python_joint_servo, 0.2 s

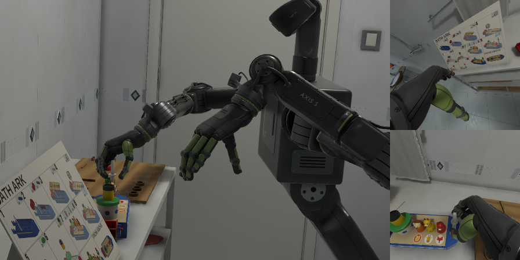R joints 74 51 -84 120 37 -59 108, 507 -100 111, 16 54 -83, 96 -28 0, 35, tips 7 22 123, 21 72 126, 4 72 125, -12 72 122, -28 96 107. L joints 97 104 -61 138 86 -94 52, 296 401 268, -1 0 -100, -94 -35 0, 96, tips 15 12 123, 21 -106 124, 4 -106 125, -13 -107 122, -28 -104 102. Torso joints 412. Base. Camera 456 1646 613, -10 -97 -21, -99 8 6
right.servo_j([1.283, 0.892, -1.465, 2.095, 0.647, -1.034, 1.888])
right.gripper.move(0.035)
right.move_thumb(0.007, 0.022, 0.123)
right.move_index(0.021, 0.072, 0.126)
right.move_middle(0.004, 0.072, 0.125)
right.move_ring(-0.012, 0.072, 0.122)
right.move_little(-0.028, 0.096, 0.107)
left.servo_j([1.695, 1.813, -1.059, 2.408, 1.500, -1.637, 0.903])
left.gripper.move(0.096)
left.move_thumb(0.015, 0.012, 0.123)
left.move_index(0.021, -0.106, 0.124)
left.move_middle(0.004, -0.106, 0.125)
left.move_ring(-0.013, -0.107, 0.122)
left.move_little(-0.028, -0.104, 0.102)
torso.move(0.412)
base.move(0.000, 0.000, 0.000)

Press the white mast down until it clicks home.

right.servo_j([1.412, 0.765, -1.510, 2.048, 0.771, -1.286, 1.779])
right.move_little(-0.028, 0.097, 0.107)
